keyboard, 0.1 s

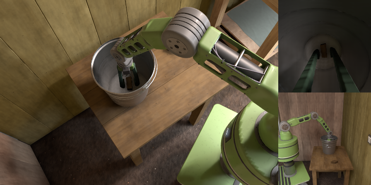R -116 1215 570, 0 100 0, 99 0 13, 50. Camera 1997, -5 92 39, 100 5 0

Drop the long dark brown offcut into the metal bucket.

> r15
